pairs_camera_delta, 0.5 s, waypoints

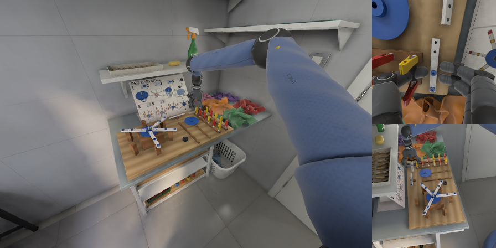R 78 -106 984, 1 82 57, -55 -48 69, 22, tips 0 -23 159, 15 21 160, -15 21 160. Base. Head -10 35. Camera 515, 0 -82 -58

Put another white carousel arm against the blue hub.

position x=+0 y=+5 z=+3 thumb thumb_x=+0 thumb_y=+1 thumb_z=+0 index index_x=+0 index_y=+0 index_z=+0 middle middle_x=+0 middle_y=+0 middle_z=+0 | base forward=+0 left=+0 turn_left=+0.0 | head pan=+0.1 tilt=+0.1
